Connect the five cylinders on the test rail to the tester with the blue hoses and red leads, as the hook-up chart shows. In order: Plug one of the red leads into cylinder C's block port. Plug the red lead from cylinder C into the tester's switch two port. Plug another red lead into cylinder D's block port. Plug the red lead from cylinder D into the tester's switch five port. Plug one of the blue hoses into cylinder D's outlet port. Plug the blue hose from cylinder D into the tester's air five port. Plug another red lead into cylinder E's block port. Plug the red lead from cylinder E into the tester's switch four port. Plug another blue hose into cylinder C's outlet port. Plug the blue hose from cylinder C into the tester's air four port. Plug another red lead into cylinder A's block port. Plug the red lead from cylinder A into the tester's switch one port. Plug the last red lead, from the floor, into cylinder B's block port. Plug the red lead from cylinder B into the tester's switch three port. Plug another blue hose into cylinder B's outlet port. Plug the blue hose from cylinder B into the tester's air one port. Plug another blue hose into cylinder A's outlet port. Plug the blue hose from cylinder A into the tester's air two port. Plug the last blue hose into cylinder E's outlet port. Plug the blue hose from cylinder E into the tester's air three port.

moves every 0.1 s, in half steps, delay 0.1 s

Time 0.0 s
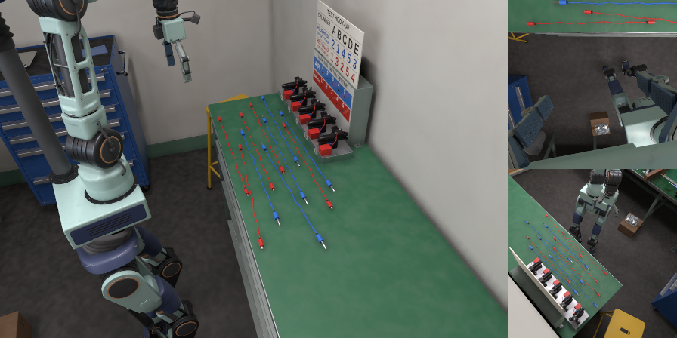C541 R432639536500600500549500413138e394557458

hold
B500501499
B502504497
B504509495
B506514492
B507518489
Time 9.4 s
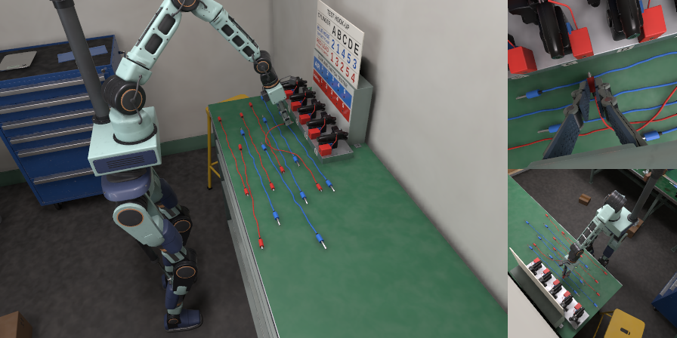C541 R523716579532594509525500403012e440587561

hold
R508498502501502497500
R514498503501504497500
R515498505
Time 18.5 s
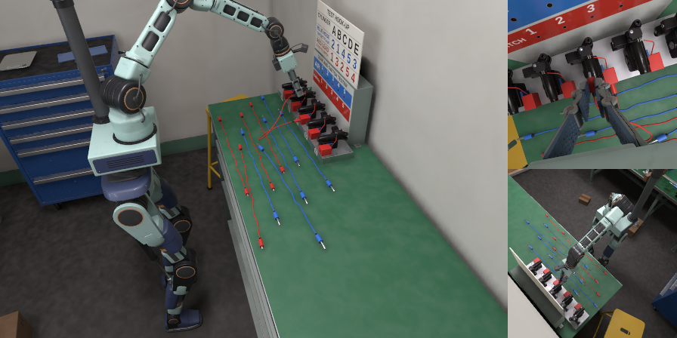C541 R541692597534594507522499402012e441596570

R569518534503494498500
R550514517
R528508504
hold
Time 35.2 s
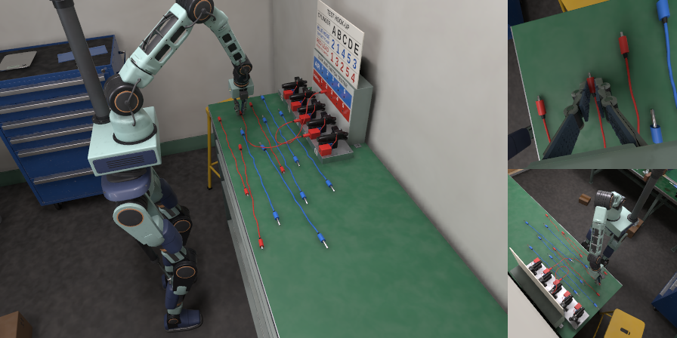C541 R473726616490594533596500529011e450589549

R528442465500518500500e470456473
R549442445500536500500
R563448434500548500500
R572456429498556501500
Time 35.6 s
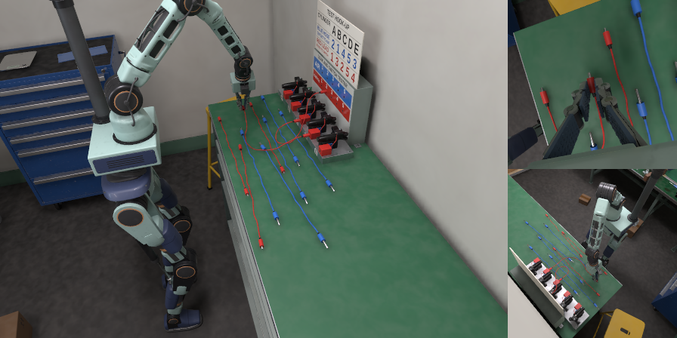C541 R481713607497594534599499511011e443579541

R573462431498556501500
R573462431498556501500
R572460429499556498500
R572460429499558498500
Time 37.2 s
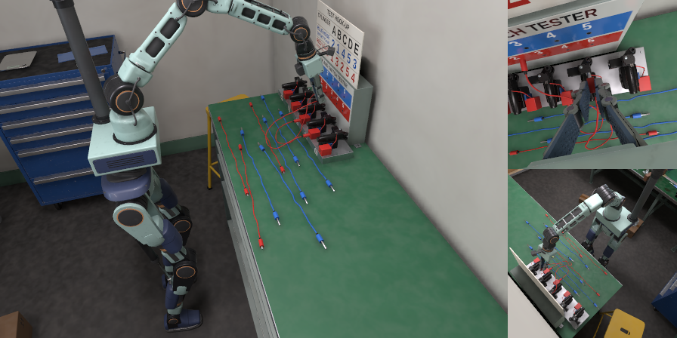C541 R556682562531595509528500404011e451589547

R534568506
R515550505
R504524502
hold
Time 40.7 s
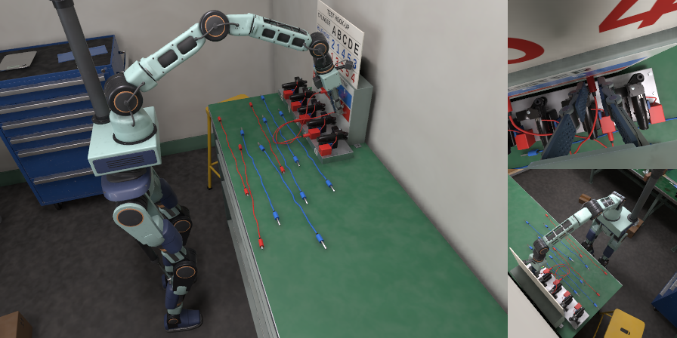C541 R571696563533594509525500403022e464607547

hold
hold
R488482495500500500495
R469462491498502501500
R438450481499508503500
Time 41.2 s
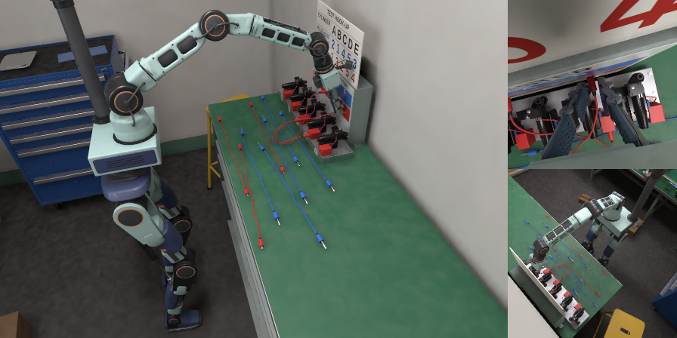C541 R569693563533594509524500403019e461602547

R409450473499516505505
R394458463497528507500
R396474457498540508500
R422502458500548507500
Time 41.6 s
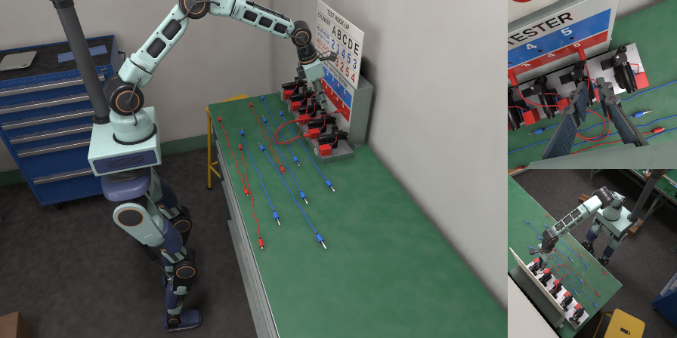C541 R550683557532595503509500400021e444583549

R448524456499556505500
R469540460498560504500
R477544465498558501500
R478546462498560501500
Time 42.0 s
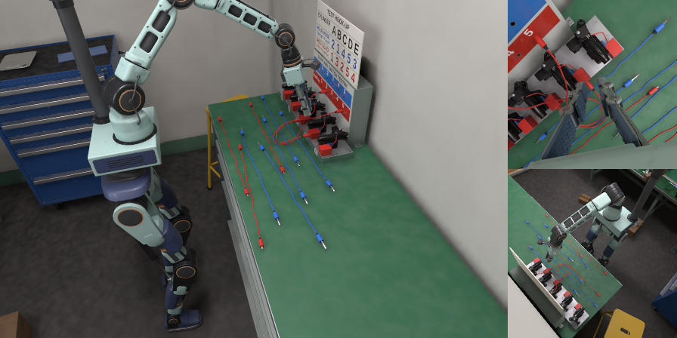C541 R539689548528596491467500406021e440584556

R479542464498558501500e506536545
R478546462498558501500e508542544
R477544465500556500500
R478544462500558500500
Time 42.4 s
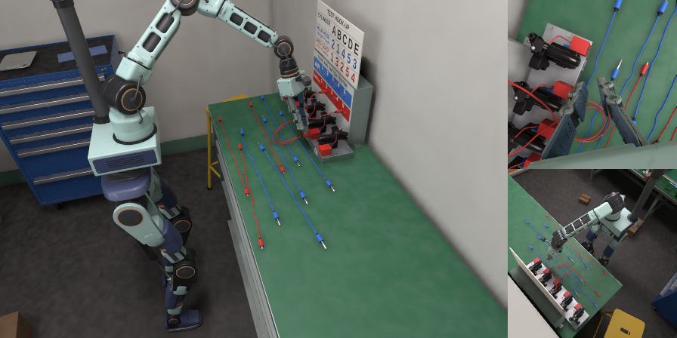C541 R534699540521596479430500429021e442592564

R479544464498558501500
R481544467497554499500
R480546470499550498500
R485546479500534500500
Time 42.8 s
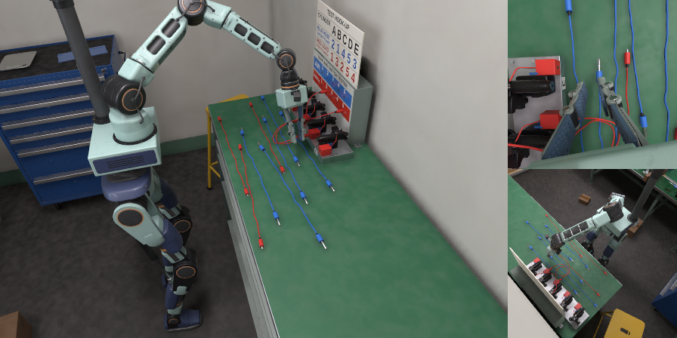C541 R529709532511595472407500464021e446602569

R494542490500516500500
R499524498
hold
R500500500500500500500
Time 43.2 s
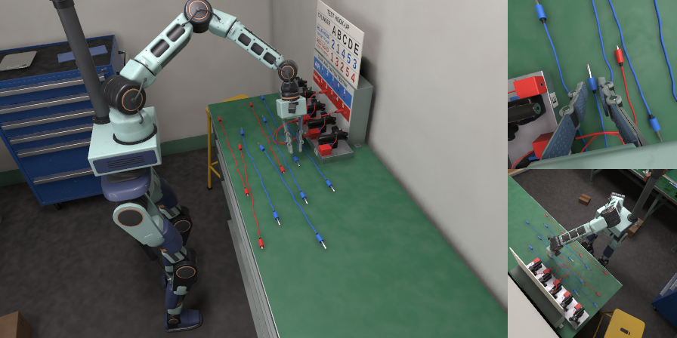C541 R528716530507595471403500475021e449605570

R500500500
R500504500
R503522501
R507542503502502499500
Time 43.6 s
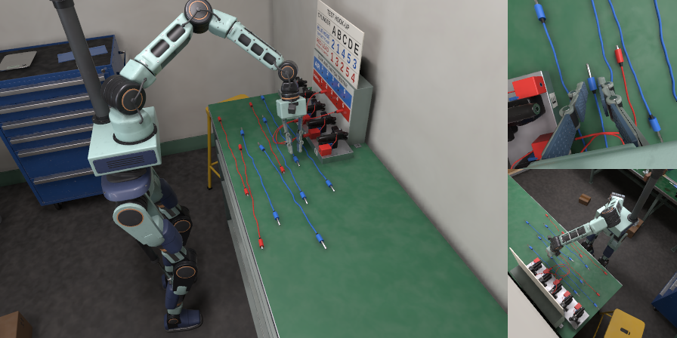C541 R528716530507595471403500476021e449607570

R507548503
R503538501
R499520498
hold
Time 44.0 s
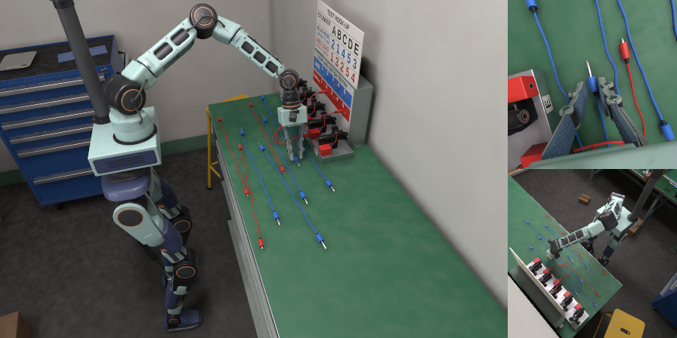C541 R529725531507596472403500477021e452611570

hold
R500502500500500500490
R500502500500500500490
R500502500500500500490
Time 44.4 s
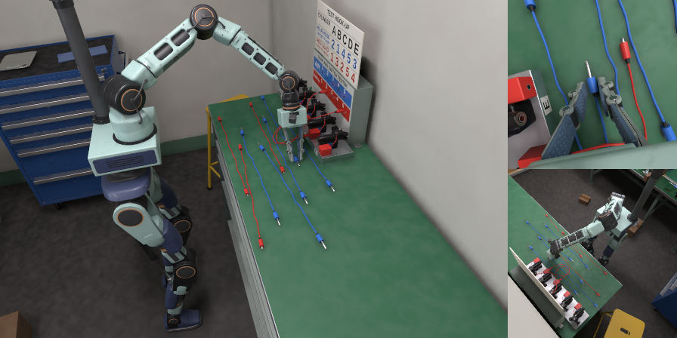C541 R529725531507596472403501477019e452611570

R500500500500500500485
hold
hold
hold
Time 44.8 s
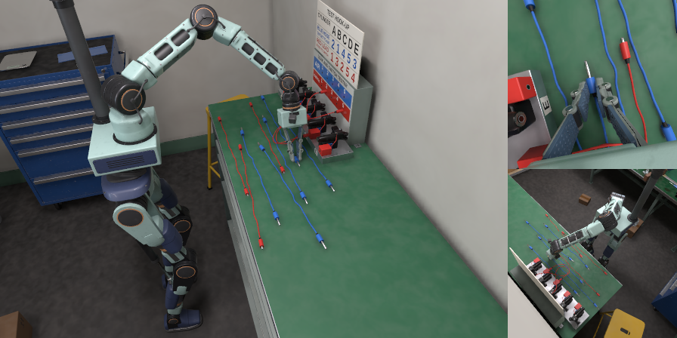C541 R529726531507596472403501477014e452611570

hold
R501478502
R499454503500496500500
R495442512500478500500
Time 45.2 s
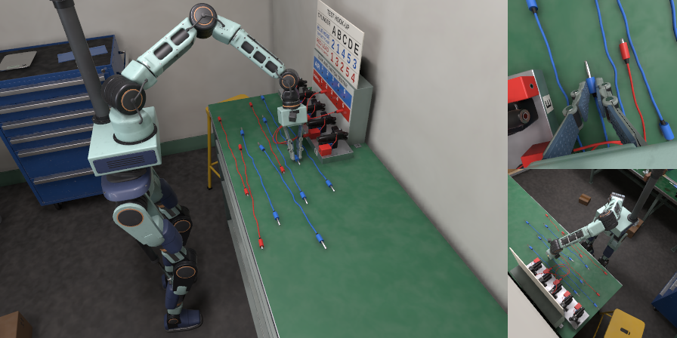C541 R529721531508596472403501475013e450608569

R493440523500458500500
R491448531498448501500e459442494
R488456535498444501500e462444490
R489462537500444500500e465444481
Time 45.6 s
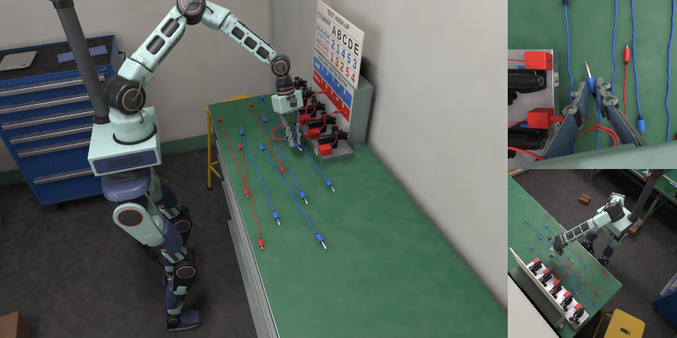C541 R527710536516595475415501447013e444598568

R490462534501444502500
R489462532501444502500
R490462534500444500500
R488460535500444500500
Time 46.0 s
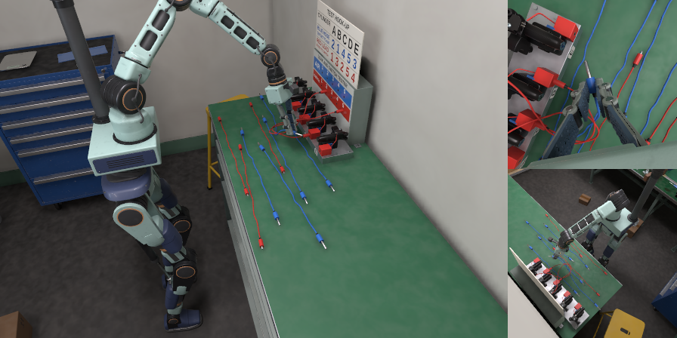C541 R525702544525595484446501416013e437585562

R488460535501444502500
R488462535501442502500
R490466534500442500500
R496484537500444500500
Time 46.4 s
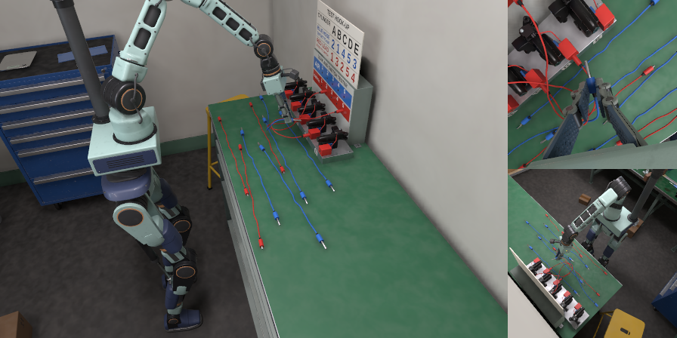C541 R522693552530595498492500400013e430574549

R502512538501448502500
R517556532501464502500
R527584526502480499500
R523578519502490499500
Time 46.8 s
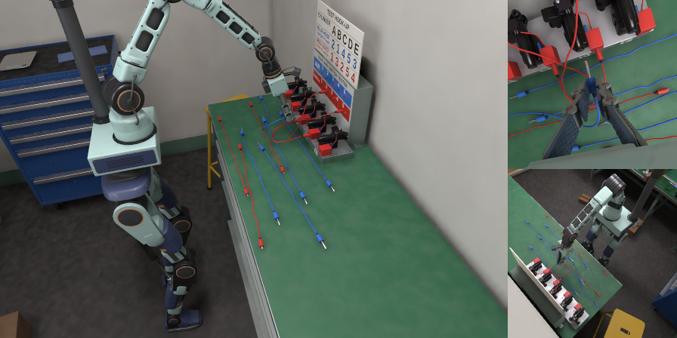C541 R525703559529596506521500402013e439578546

R515552510502496499500
R507524503
hold
hold
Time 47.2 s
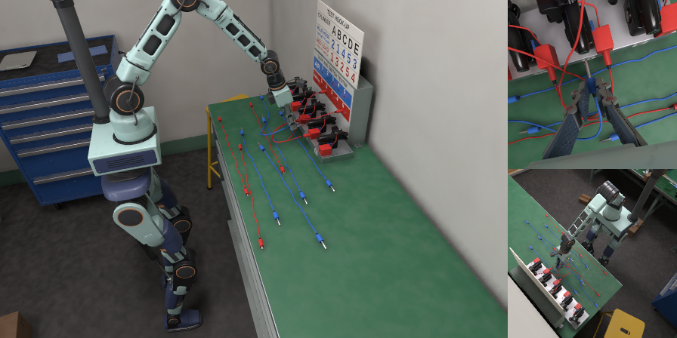C541 R527710561529595507523501403013e444582547

hold
R506500499499498498500
R511500498
R512500500
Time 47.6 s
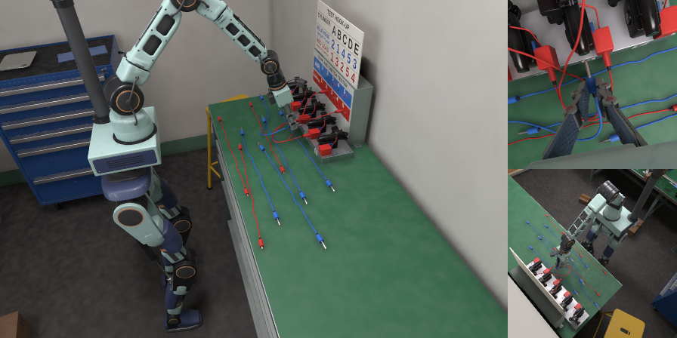C541 R528710560530595507524500403013e445583547

R513500502
R513500502
R511500503
hold
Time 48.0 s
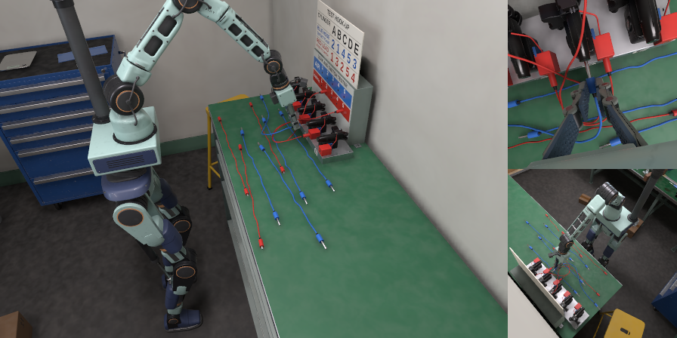C541 R531709561530595507524500403013e446584547

hold
R500500500
hold
R503500501
R508500502
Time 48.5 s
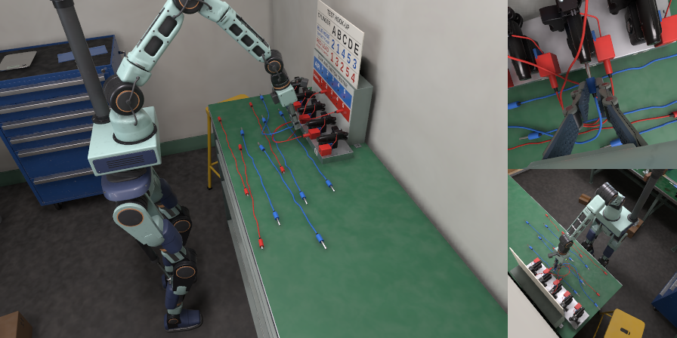C541 R531710561530595507523500403013e446584547

R516500504
R521498504
R522498506
R525498506
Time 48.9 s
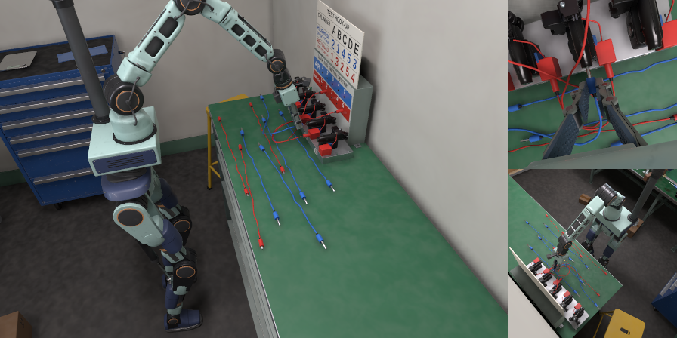C541 R534709562529595507524500403013e448586548

R525496506
R530496508
R535498507
R527498507
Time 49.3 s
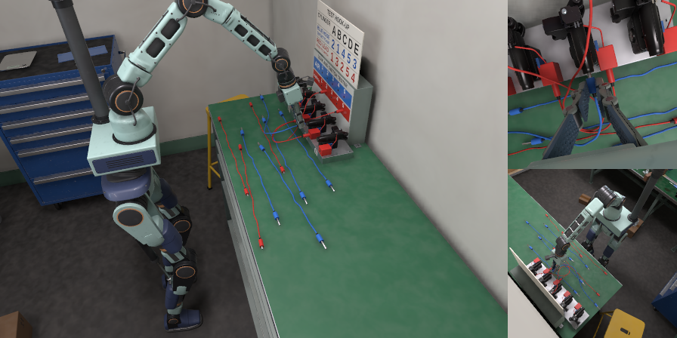C541 R537709563528596507524500403013e450588548

R519498505
hold
hold
R507498500
R497500499
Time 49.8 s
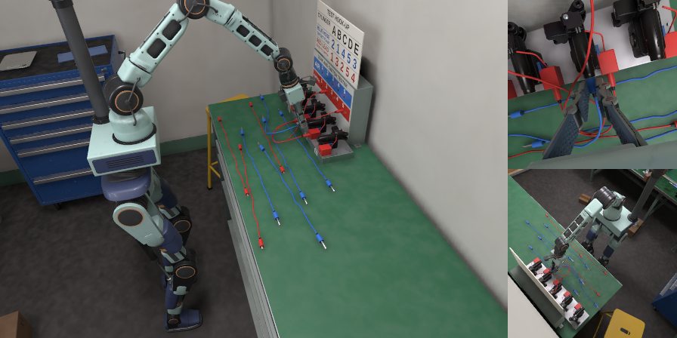C541 R537709563528596507524500403013e450588548

R495500499
R495500499
R495500499
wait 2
R500500500500500500500
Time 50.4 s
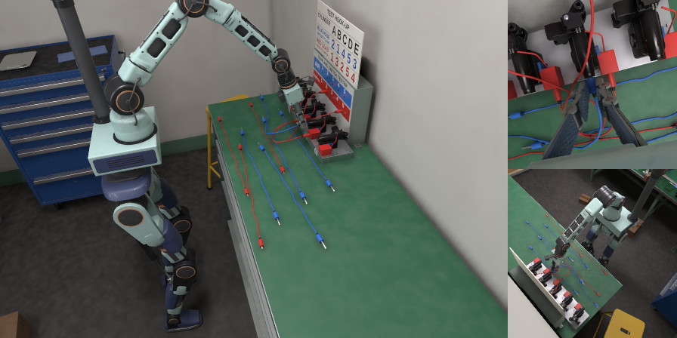C541 R537709563530595507524500403013e449587548

hold
hold
hold
R497500499500500500510
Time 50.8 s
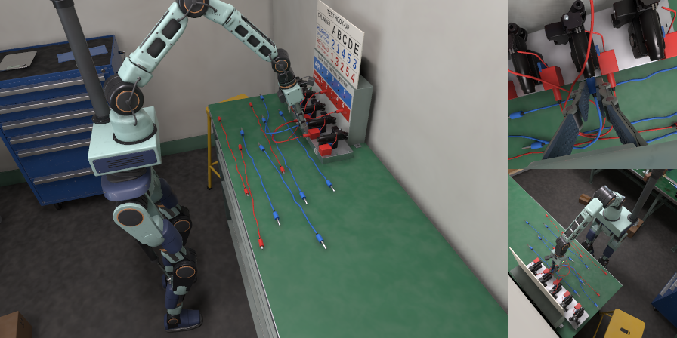C541 R537709563530595507524500403013e449587548

R497500499500500500507
R500498500
hold
hold
hold
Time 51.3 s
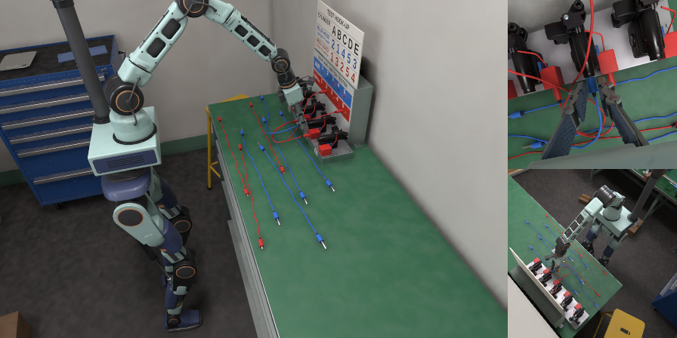C541 R537709563530595507524500403021e449587548

R487480498500500500496
R474456495
R460424491501500497505
R451408496500496496500
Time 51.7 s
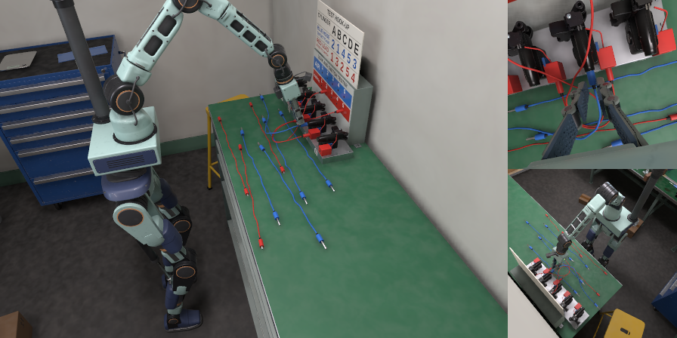C541 R532700562531595508524500403017e442580546

R446430534501478497500
R447468576501458497500
R455504604500448500500
R460522612500444500500
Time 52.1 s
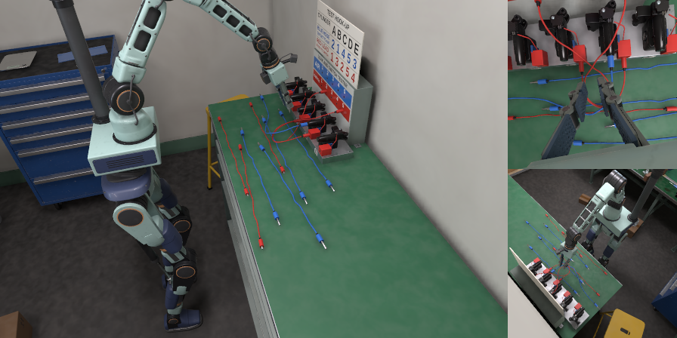C541 R521691575531594516548499412021e433573543

R462532616501440502500
R464532615501442502500
R461534619501440502500
R462532616501442502500
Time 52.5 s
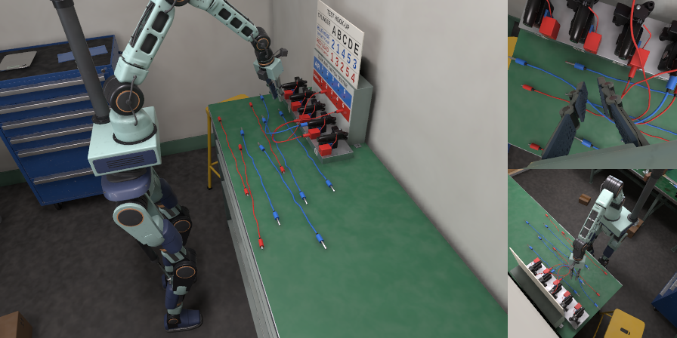C541 R513698601520594527582499442022e440578547

R462532616503442501500e534544533
R463532613502442499500
R460532617502440499500
R463532613503442501500
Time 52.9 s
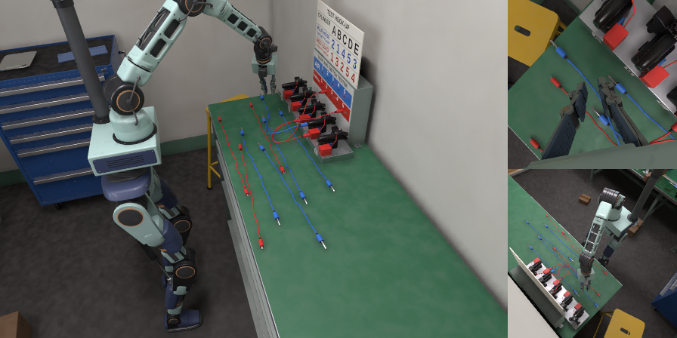C541 R506704623508594532598500478021e445586553

R462536609503446501500
R466538599502452499500
R478538564502468499500
R491536528503484501500
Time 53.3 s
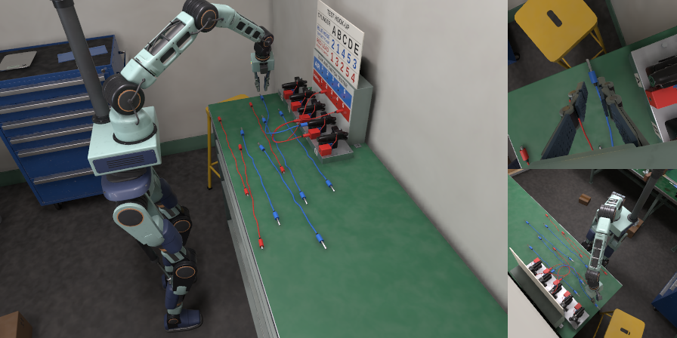C541 R498713647494594532598500518021e452605565

R499522505
R500508500
hold
hold
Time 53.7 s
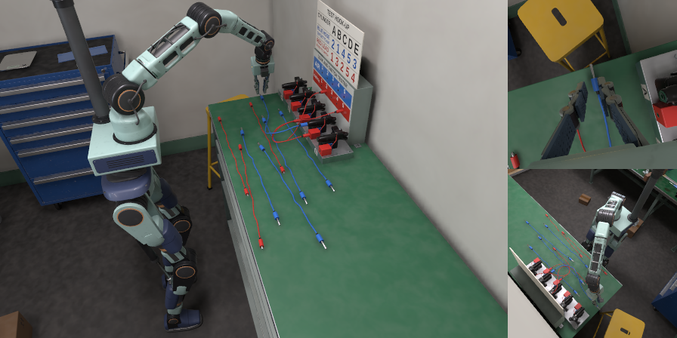C541 R497716648493594533598500521021e454608566

R506520499499500498500
R508540498
R506546499
R503534498
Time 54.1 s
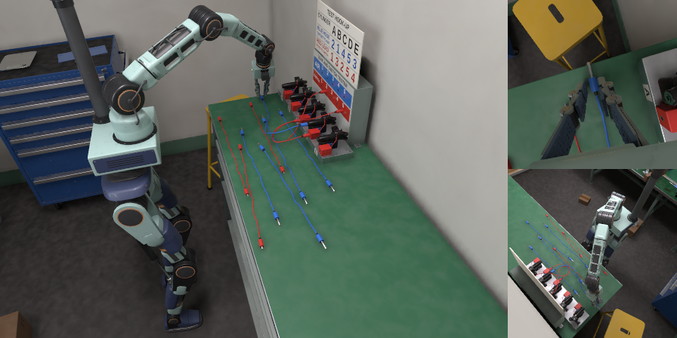C541 R499723647493594533598500521021e455612567

R500518500
R500506500
hold
R500500500500500500490
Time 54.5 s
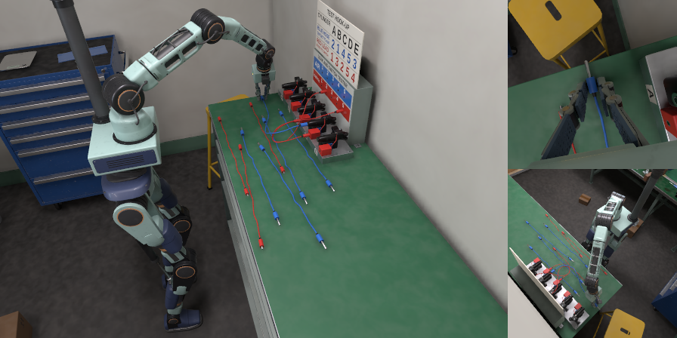C541 R499725647493594533598500521021e456614567

R500500500500500500490
R500500500500500500481
hold
hold
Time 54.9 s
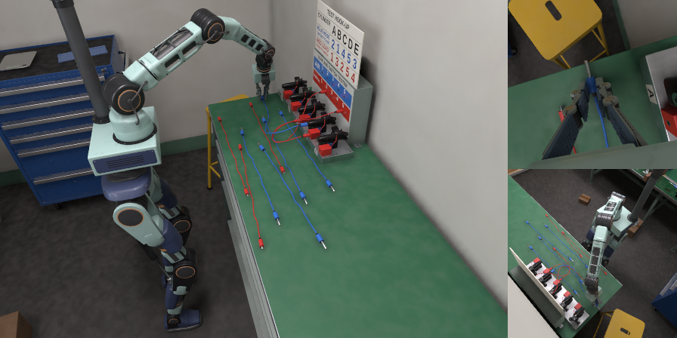C541 R499726647493594533598500521014e456614567

hold
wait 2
R499482491
R494464478500504500500
R466464458500516500500
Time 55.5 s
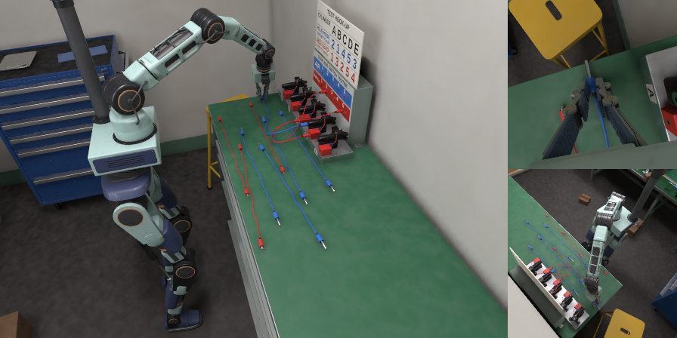C541 R499723646494594533598499520014e455609565

R433476438500528500500
R417482424498538501500
R419480415498544501500
R432472410498548504500
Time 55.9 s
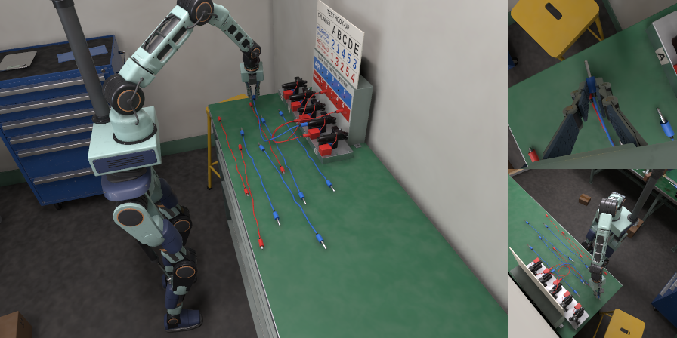C541 R485717632502594535600499497014e444588557

R445458404498554504500
R469446405497554502500
R488440405497554502500
R512436407498552501500
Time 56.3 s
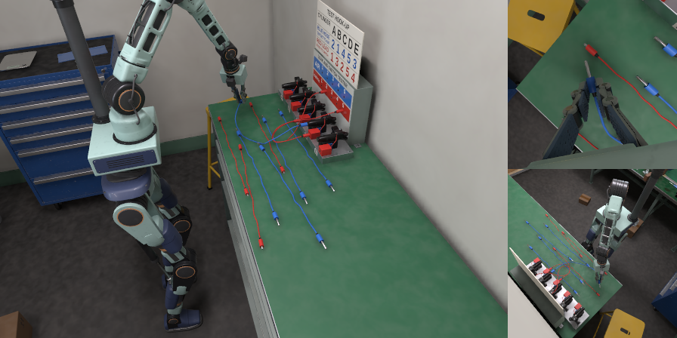C541 R475707612515594531590499457014e426571549

R535436410498548501500
R558440414498542501500
R578448423498534501500
R590456432498528501500
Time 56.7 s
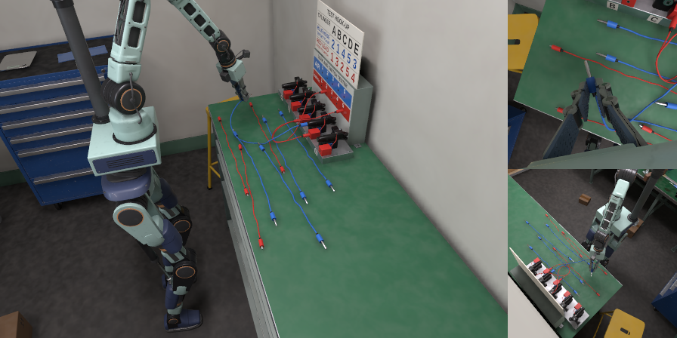C541 R483694592525594525571500430014e416564541

R599458436498526501500e511504496
R600458438498524501500e517508501
R599458439499522498500
R600460438499522498500
